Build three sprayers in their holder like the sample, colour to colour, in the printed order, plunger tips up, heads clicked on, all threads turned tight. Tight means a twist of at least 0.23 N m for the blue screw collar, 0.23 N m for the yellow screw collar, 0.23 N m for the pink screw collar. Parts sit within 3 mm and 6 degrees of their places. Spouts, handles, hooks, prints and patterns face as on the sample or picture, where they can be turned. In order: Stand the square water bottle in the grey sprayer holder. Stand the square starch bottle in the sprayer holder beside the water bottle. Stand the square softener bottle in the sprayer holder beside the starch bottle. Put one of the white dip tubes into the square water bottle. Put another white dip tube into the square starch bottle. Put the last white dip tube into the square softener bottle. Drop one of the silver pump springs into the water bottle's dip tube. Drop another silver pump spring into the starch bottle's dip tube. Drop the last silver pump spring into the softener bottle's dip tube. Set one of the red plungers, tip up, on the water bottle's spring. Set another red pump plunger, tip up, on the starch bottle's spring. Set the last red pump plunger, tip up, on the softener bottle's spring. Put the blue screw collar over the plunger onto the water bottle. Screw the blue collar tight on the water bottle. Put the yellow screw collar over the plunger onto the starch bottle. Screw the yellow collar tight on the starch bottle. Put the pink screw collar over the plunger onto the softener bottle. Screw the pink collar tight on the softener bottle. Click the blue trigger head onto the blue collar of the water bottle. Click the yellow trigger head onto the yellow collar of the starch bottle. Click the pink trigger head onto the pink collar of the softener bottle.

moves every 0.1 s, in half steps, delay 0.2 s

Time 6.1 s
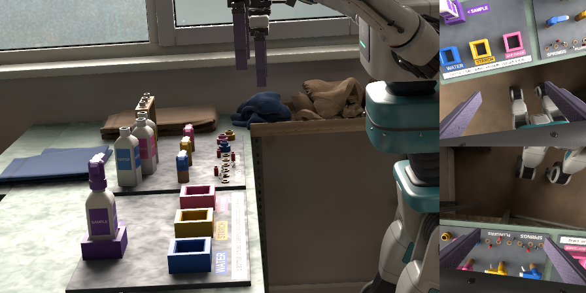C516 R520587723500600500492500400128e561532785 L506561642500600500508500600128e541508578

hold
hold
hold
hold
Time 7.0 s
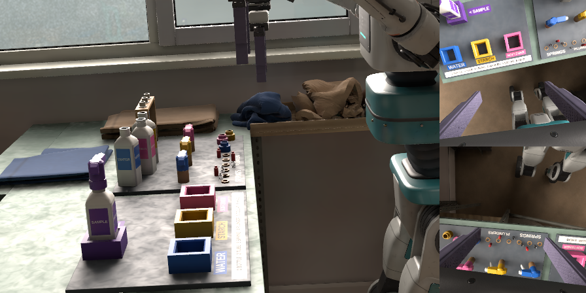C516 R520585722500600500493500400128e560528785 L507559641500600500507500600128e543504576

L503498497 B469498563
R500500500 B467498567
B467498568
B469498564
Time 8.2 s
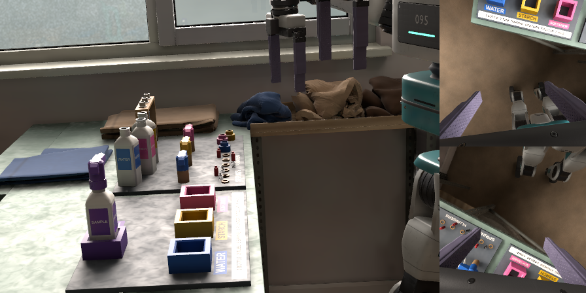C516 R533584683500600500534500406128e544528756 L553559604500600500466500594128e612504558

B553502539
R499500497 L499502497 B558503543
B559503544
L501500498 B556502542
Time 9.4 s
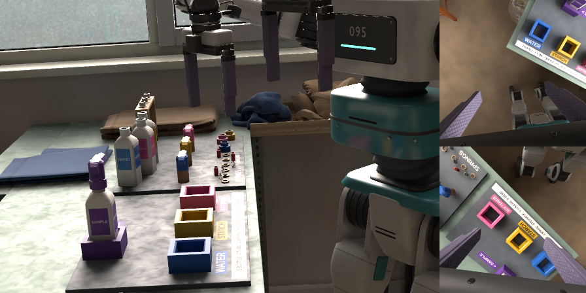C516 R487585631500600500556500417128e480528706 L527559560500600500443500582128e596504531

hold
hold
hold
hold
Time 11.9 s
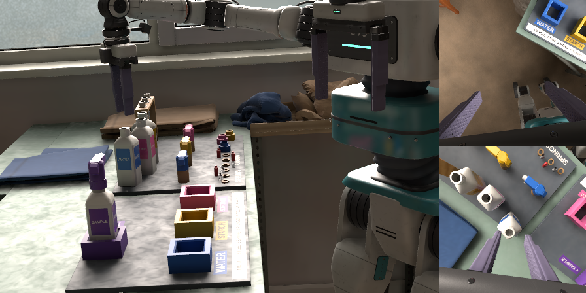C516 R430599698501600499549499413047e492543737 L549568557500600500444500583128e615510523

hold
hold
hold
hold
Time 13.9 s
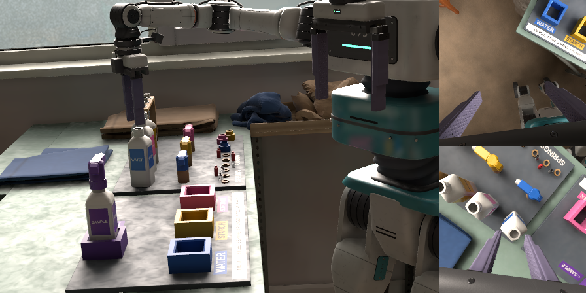C516 R437604695500600500546500411047e496545741 L549568557500600500444500583128e615510523

hold
R500516500
R500534500
R499538502
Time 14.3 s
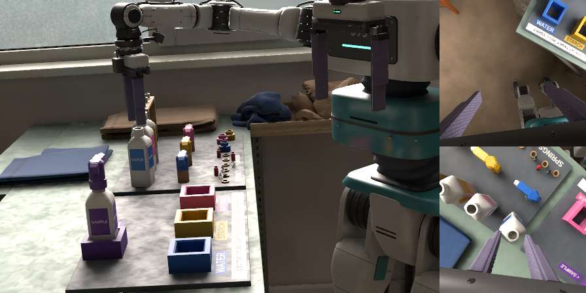C516 R438604695500600500546500411047e496545742 L549568557500600500444500583128e615510523

R500532500
R500518500
R500506500
hold
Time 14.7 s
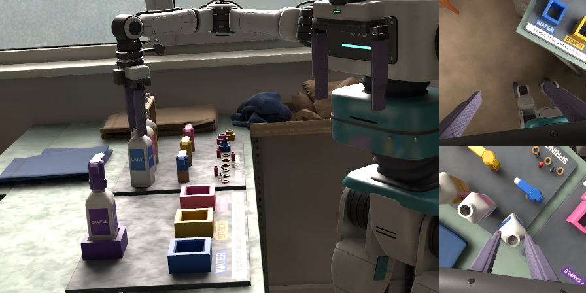C516 R438611695501600500546500411047e496547742 L549568557500600500444500583128e615510523

hold
R500500500500500500474
hold
hold
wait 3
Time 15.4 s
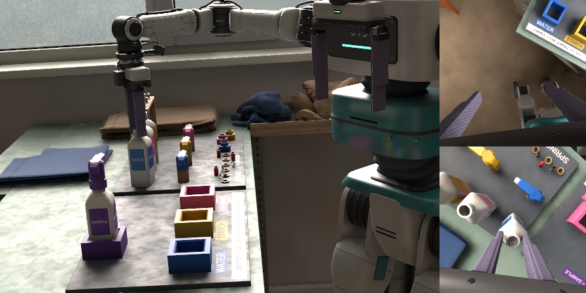C516 R438612695501600500546500411028e496547742 L549568557500600500444500583128e615510523

hold
R500500500499500502495
hold
hold
R500486500
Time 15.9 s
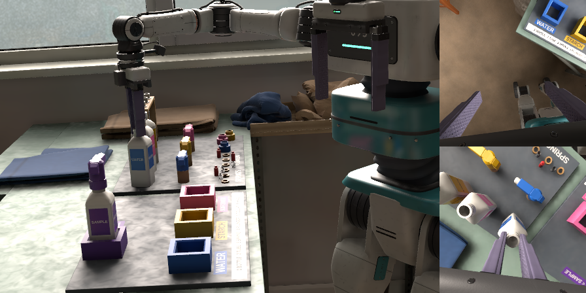C516 R438612695500600500546500411025e496547742 L549568557500600500444500583128e615510523

R501470496
R506456479
R511450457501498498500
R521460431501496498500
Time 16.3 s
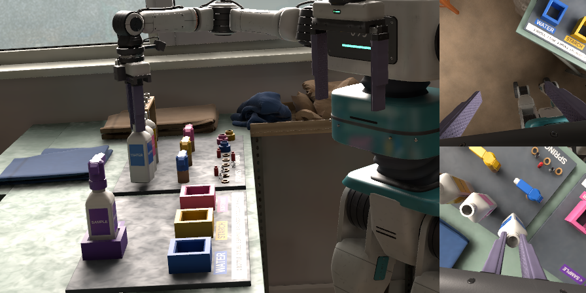C516 R438607695500600500545500411025e496546742 L549568557500600500444500583128e615510523

R527472408500496500500
R531484398500496500500e467478452
R531488398500494500500e469476450
R529490398498494499500e467482443
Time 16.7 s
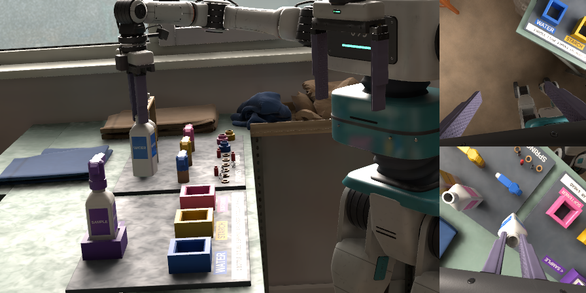C516 R443600678500600500548500412025e491544736 L549568557500600500444500583128e615510523

R529492398498496499500e468486437
R531492398498496499500e471484434
R531490398500494500500e474480426
R529490398500494500500
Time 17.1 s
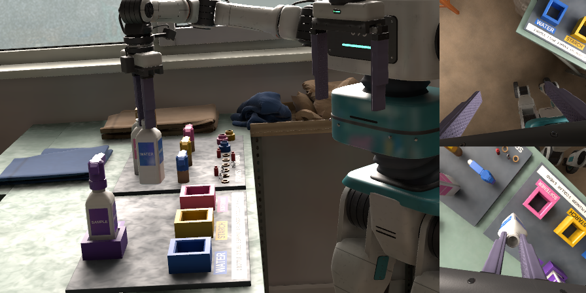C516 R449597655500600500551500414025e484539723 L549568557500600500444500583128e615510523

R530490396498496499500
R530490396498496499500
R531492398498494499500
R531490398497494501500e496484411
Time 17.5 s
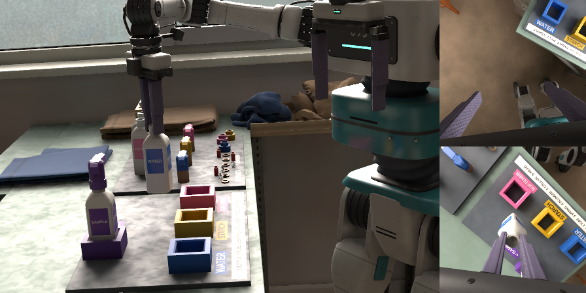C516 R455595632500600500554500416025e478535706 L549568557500600500444500583128e615510523

R529490398499496502500e503482410
R529490398499496502500e509488405
R531492398498494499500e515494407
R531492398498494499500e522494404
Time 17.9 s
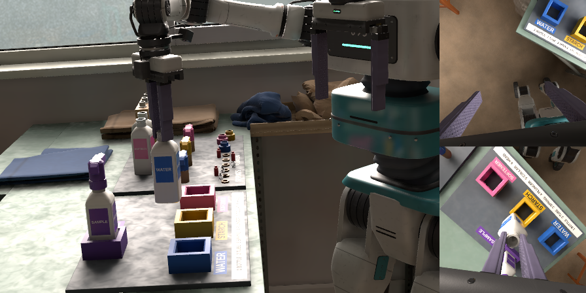C516 R462593610500600501557500418025e477532685 L549568557500600500444500583128e615510523

R529490398499496502500
R529494398499496502500
R528500400499494502500
R525516415
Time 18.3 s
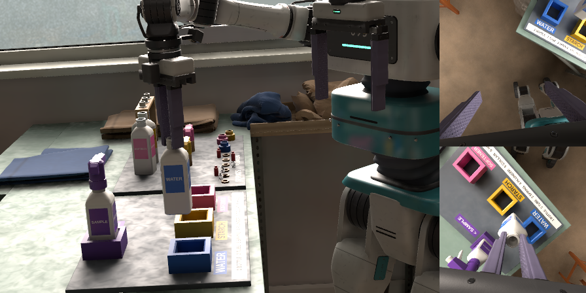C516 R469591587501600501560500420025e482531663 L549568557500600500444500583128e615510523

R518528434497498501500
R507536462497498501500
R501534485
R501520498
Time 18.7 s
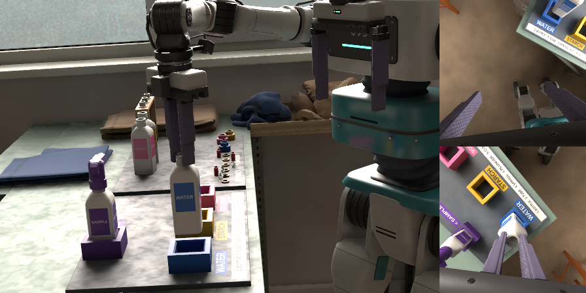C516 R473595571500600501562500422025e492535643 L549568557500600500444500583128e615510523

R499506502
hold
hold
R500508500
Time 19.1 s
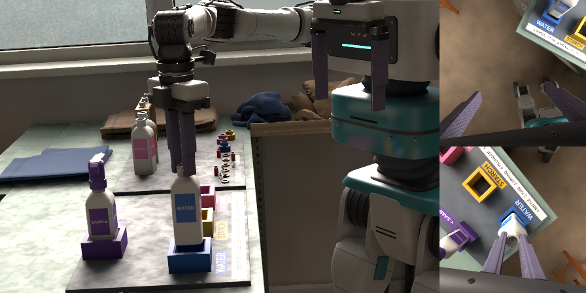C516 R473599569500600500563500422025e492537642 L549568557500600500444500583128e615510523

R499520502
R499528502
R500532500e497508503
R500534500
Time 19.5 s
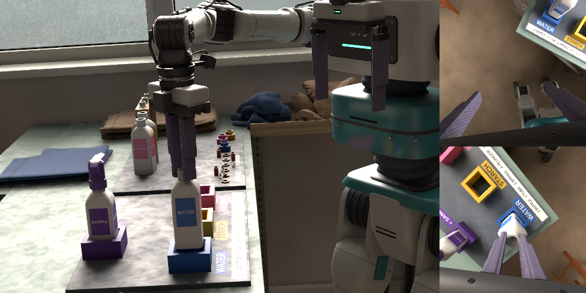C516 R473602570500600500563500422025e492538642 L549568557500600500444500583128e615510523

R500536500
R500532500
R500520500
R500508500
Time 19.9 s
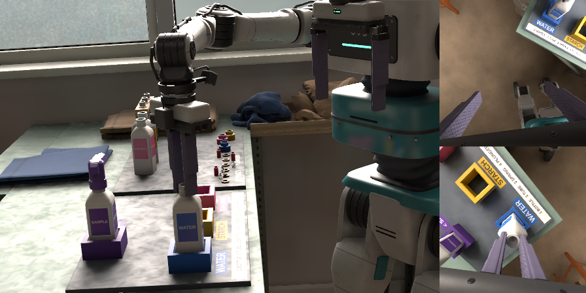C516 R474610569500600500563500422025e491541642 L549568557500600500444500583128e615510523

hold
hold
R500500500500500500516
hold
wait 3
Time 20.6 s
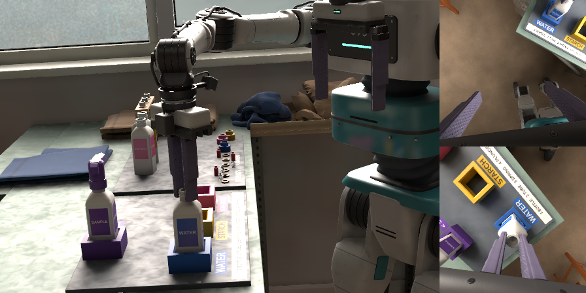C516 R474612569500600500563500422025e491543643 L549568557500600500444500583128e615510523

hold
hold
hold
hold
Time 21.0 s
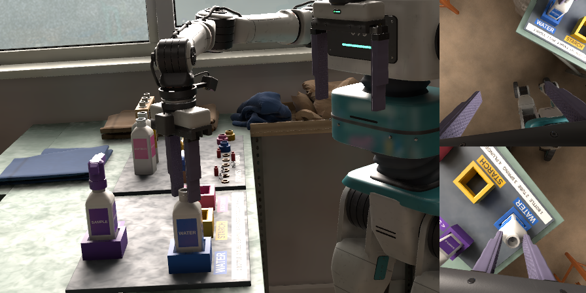C516 R474612569500600500563500422041e491543643 L549568557500600500444500583128e615510523

hold
R500484500
R499466504
R496454516497498501500
R491450535497498501506
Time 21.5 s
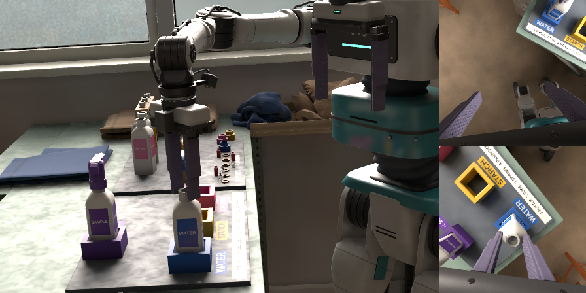C516 R473609569500600500563500422041e491542643 L549568557500600500444500583128e615510523

R485460565497500503500e459468577
R478474590497500503500e452472602
R476486602497500503500
R477492604499500504500
